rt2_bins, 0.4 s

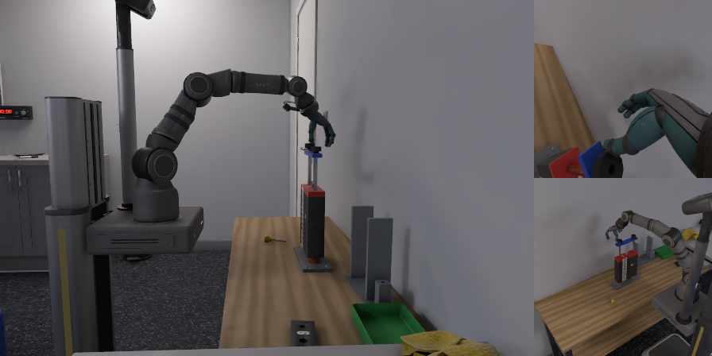R 575 206 380, 0 0 -100, 91 41 0, 48, tips 12 10 104, 20 70 105, 5 71 105. Base. Camera 346 -1184 438, 3 99 -13, 100 -3 0

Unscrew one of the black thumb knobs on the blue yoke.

0 112 107 129 128 128 128 95 129 126 128 128 128 128 128 128 128 128 128 128
